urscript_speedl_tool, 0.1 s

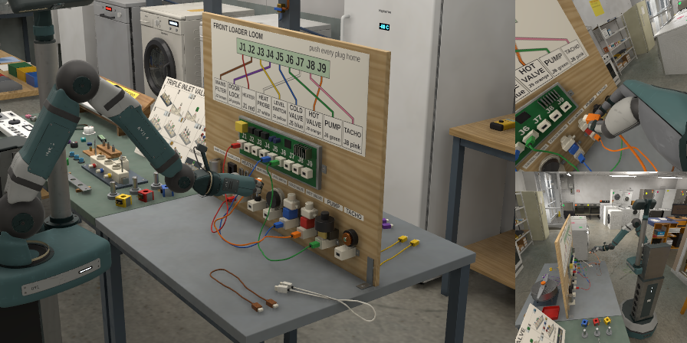R -8 727 1971, 42 35 84, 88 5 -47, 5, tips 17 31 124, 16 58 126, 7 45 63. Base. Camera 995, 0 33 94, 100 1 0

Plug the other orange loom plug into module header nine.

speedl(in_tool([0.000, 0.000, 0.000, 0.00, 0.00, 0.00]), a=5)
rq_move(255)
set_thumb([0.000, 0.000, 0.000])
set_index([0.000, 0.000, 0.000])
set_middle([0.000, 0.000, 0.000])
set_base([-0.025, 0.000, -0.03])
